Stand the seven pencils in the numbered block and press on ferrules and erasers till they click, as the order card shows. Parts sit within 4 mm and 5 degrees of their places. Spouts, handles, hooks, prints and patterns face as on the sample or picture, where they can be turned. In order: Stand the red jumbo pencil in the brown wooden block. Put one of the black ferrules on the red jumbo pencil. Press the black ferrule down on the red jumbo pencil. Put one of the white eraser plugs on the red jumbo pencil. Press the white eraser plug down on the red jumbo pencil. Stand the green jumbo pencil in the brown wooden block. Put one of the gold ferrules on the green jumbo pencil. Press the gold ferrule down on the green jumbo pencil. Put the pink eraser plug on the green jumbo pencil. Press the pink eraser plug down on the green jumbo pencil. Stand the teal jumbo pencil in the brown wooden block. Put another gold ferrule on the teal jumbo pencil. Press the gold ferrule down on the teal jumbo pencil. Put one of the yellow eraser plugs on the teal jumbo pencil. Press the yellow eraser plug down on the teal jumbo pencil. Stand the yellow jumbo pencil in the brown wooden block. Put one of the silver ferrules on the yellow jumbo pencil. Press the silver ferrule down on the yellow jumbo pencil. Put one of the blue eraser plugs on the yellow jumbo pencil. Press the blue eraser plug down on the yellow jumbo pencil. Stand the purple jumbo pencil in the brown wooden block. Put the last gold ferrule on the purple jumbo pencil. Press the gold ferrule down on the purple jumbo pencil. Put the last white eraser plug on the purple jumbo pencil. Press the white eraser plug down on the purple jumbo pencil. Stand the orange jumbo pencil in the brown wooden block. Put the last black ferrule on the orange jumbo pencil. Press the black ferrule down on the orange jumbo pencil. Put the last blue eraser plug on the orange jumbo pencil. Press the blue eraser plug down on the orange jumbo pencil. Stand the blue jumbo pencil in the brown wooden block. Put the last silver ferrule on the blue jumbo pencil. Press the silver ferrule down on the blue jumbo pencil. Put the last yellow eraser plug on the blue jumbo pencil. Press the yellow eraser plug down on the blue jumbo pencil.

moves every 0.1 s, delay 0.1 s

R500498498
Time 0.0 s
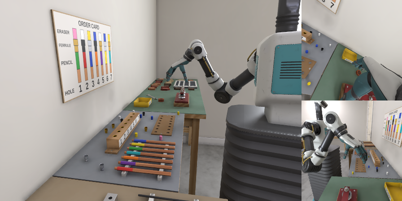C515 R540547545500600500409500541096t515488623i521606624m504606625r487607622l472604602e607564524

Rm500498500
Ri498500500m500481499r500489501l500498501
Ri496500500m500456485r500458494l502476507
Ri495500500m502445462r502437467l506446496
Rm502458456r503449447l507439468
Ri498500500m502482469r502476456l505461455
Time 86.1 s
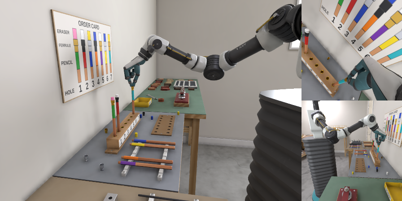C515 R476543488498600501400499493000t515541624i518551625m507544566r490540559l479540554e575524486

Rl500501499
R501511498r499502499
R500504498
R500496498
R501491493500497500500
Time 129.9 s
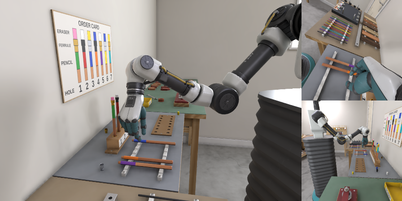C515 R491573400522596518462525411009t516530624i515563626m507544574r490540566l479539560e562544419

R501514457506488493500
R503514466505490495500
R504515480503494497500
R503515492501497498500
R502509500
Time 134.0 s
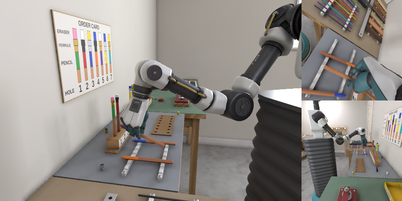C515 R490572409502588547453542423000t515535624i516556626m507544567r490541561l479540555e569547408

R500488533509507515500
R499488530509507514500
R497488529510507514500
R494489527510506515500
R493490525510505515500
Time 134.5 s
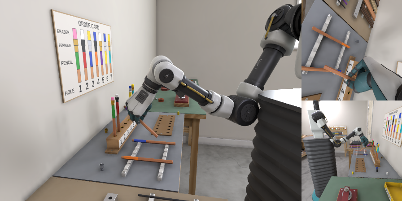C515 R488566427487577562433539437000t515535624i516556626m507544567r490541561l479540555e577554413

R492489524510506515500
R491489524510506515500
R490490523510505515500
R490490523510505515500
R491490523510505514500
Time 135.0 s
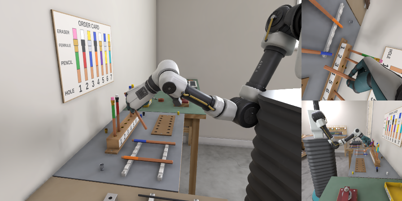C515 R482561441475559577417528451000t515535624i516556626m507544567r490541561l479540555e583557418

R491490524510505515500
R491490524510505515500
R490490524511504515500
R491492524510504515500
R492495522509503514500t502506499r500501499
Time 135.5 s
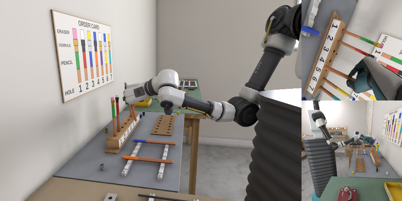C515 R476555455469536588408512463000t515535624i516556626m507544567r490541561l479540555e586559427

R494498518508502511500
R497505512505501506500
R499508505502501503500
R501505501501500502500
hold
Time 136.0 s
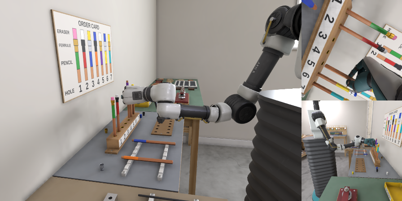C515 R473556464468521592405501467000t516534625i516555626m507544567r490542560l479540555e587559435

hold
R500500500
R499502500
R499503500
R500503499
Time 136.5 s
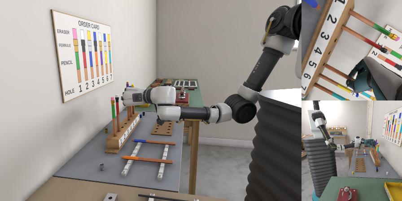C515 R473557464468520592406500467000t516534625i516555626m507544567r490542560l479540555e588559435

R501503499
R502504499
R501502499
hold
hold
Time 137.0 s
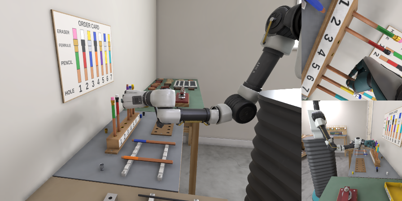C515 R473560464468521592406500467000t516534625i516555626m507544567r490542560l479540555e588559435

hold
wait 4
R501504499
R501511499
R501514499
R501514499
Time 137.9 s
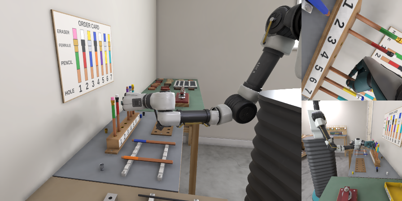C515 R473563464468520592406500467000t516534625i516555626m507544567r490542560l479540555e588559435

R501513499
R501510499t500505499i500495499
R501505500t500502500i500498500
R501502500t500499500i500501500
Rt500497500i500503500
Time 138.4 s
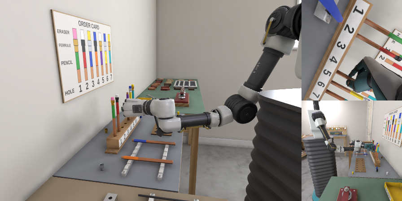C515 R473569464468520592406500467001t515534625i516556627m507544567r490542560l479540555e589559436

R501499499t501495499i500505499
Rt500491499i499511498m500500502r500500502l500500502
Rt500496499i499508499m500501503r500498503
R501498497i499505500m500501504r500498503
R504498490t500502500m500500502r500499503l500500502
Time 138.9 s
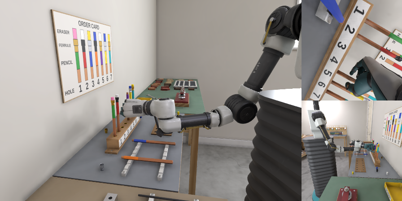C515 R473570464468521592406500467014t515527624i515566625m507544570r490540562l478540556e589559436

R506498484i500499500m499500502
R506498483497499499500m499500502r500500502
R504498485492498498500r500500502l501500501
R501499490487497498500m500500502
R499499494484496497500
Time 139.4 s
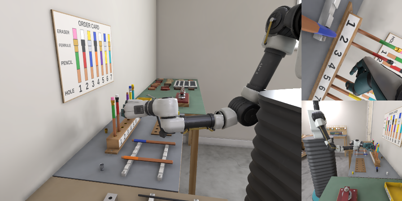C515 R475570457466529590406499465012t515528624i515566625m506544573r490540565l478540558e591560431

R498498497483495497500l500499501
R498498497482495497500
R498499497482495497500
R497500497482495497500
R495500498482495497500
